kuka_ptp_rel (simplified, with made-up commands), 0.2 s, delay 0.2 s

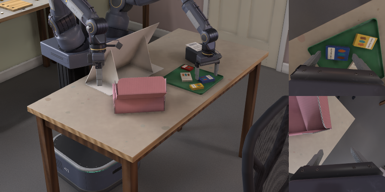R joints 14 32 3 81 -34 55 -46, 560 -384 1045, 18 -15 -97, 74 -63 23, 92. L joints 17 65 10 60 -36 55 -13, 611 298 836, 0 0 -100, -36 -93 0, 104. Torso joints 587. Base. Camera 1837 -1409 1897, -61 62 -50, 71 70 0

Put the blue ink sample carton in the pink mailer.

L: PTP_REL {A1 0.01, A2 0.13, A3 -0.07, A4 0.04, A5 -0.02, A6 -0.19, A7 0.05}
